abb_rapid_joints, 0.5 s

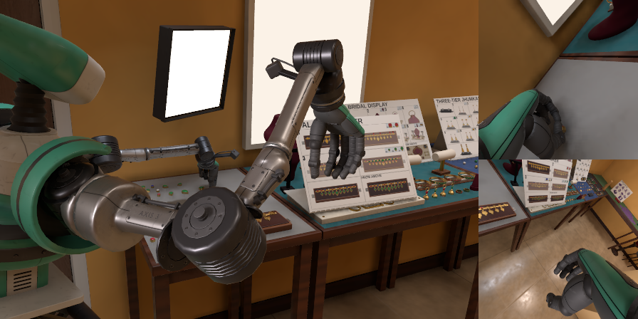R joints 126 85 -78 100 -88 102 -166, 419 -442 338, -19 0 -98, 98 0 -19, 36, tips 15 21 124, 21 72 125, 4 72 125, -12 73 122, -27 75 109. L joints 77 11 -53 35 15 -69 67, 748 248 9, 5 4 -100, -74 -67 -7, 0, tips 17 -40 106, 20 -51 107, 6 -44 68, -10 -41 61, -22 -40 55. Torso joints 220. Base. Camera -219 -862 600, 67 67 -31, 71 -70 2
T_ROB_R: MoveAbsJ [125.7,85.1,-78.4,99.6,-87.8,102.1,-165.6], vmax, fine, tool0;
T_ROB_R: g_MoveTo 36.5;
T_ROB_R: Set_thumb [15.5,20.9,124.1];
T_ROB_R: Set_index [21.1,72.4,125.5];
T_ROB_R: Set_middle [4.5,72.2,125.0];
T_ROB_R: Set_ring [-12.1,72.9,122.0];
T_ROB_R: Set_little [-27.2,74.8,109.4];
T_ROB_L: MoveAbsJ [76.6,11.1,-53.3,34.7,15.1,-69.1,66.6], vmax, fine, tool0;
T_ROB_L: g_MoveTo 0.0;
T_ROB_L: Set_thumb [17.3,-39.5,105.6];
T_ROB_L: Set_index [19.7,-51.4,107.2];
T_ROB_L: Set_middle [6.0,-44.1,68.4];
T_ROB_L: Set_ring [-9.7,-41.0,60.9];
T_ROB_L: Set_little [-21.7,-40.2,55.2];
Set_torso [220.2];
Set_base [0.0,0.0,0.0];

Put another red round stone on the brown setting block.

T_ROB_R: g_MoveTo 36.3;
T_ROB_R: Set_thumb [15.4,20.5,124.0];
T_ROB_R: Set_index [20.9,73.0,125.2];
T_ROB_R: Set_little [-27.3,74.9,109.4];
T_ROB_L: MoveAbsJ [76.4,11.0,-53.4,34.6,14.9,-68.9,66.7], vmax, fine, tool0;
T_ROB_L: Set_thumb [17.3,-40.7,105.0];
T_ROB_L: Set_index [20.2,-50.2,106.5];
T_ROB_L: Set_middle [6.0,-44.3,68.4];
T_ROB_L: Set_ring [-9.8,-41.2,61.4];
T_ROB_L: Set_little [-21.5,-40.3,55.2];
Set_base [0.0,0.3,0.0];
